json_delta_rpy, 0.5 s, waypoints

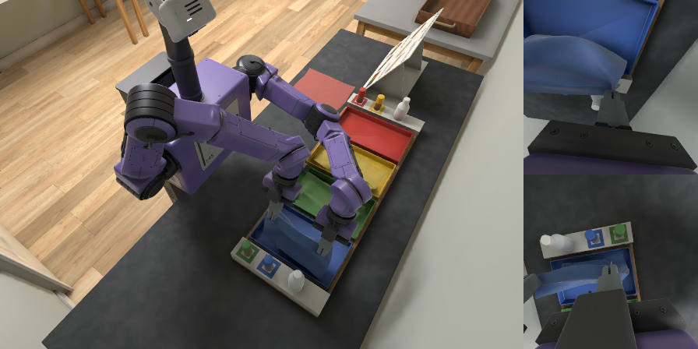R 385 -93 1003, -1 -37 -93, -100 1 0, 2. L 551 -101 986, 0 -36 -93, 100 -1 1, 2. Base. Camera 600 -436 1800, -33 45 -83, 83 56 -3

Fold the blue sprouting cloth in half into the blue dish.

{"right": {"position": {"x": -0.1, "y": 11.5, "z": -12.1}, "rotation": {"roll": 1.3, "pitch": -0.2, "yaw": 0.0}, "grip": 0.00}, "left": {"position": {"x": -0.4, "y": 11.9, "z": -12.9}, "rotation": {"roll": 1.2, "pitch": 0.0, "yaw": -0.1}, "grip": 0.04}, "base": {"forward": 0.2, "left": 0.0, "turn_left": 0.0}}
